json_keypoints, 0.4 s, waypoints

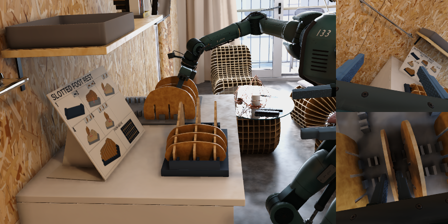R 521 -461 101, 40 -9 -91, -20 -98 1, 18. L 354 508 298, 97 -23 -7, -19 -92 35, 110. Base. Camera 646 1229 546, -4 -95 -30, -100 6 -5
{"right": {"points": [472.9, -450.1, 210.2, 525.3, -441.9, 100.9, 517.7, -479.6, 101.2]}, "left": {"points": [237.3, 535.4, 306.3, 341.6, 448.6, 320.6, 366.0, 567.6, 274.5]}, "base": [0.0, 0.0, 0.000]}

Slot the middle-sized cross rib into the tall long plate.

{"right": {"points": [472.8, -450.0, 210.3, 523.4, -450.7, 101.0, 519.4, -470.7, 101.2]}, "base": [-0.1, -0.1, 0.000]}
